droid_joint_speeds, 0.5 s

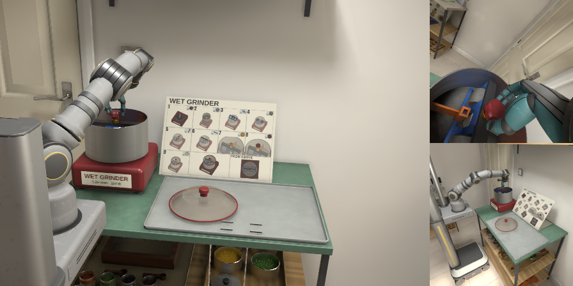R joints 35 51 47 58 1 70 -73, 590 -4 1050, -1 0 -100, 37 93 0, 37, tips 11 13 105, 20 63 105, 6 61 105. Torso joints 578. Base. Camera -795 -447 1506, 93 6 -37, 8 -100 4

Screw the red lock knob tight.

[-0.72, -0.76, -0.94, 0.80, -0.39, -0.98, 2.28, 0.78, 0.003, 0.032, -0.007, -0.001, -0.019, -0.003, -0.002, -0.013, -0.004, 0.000, 0.000, 0.000, 0.000]
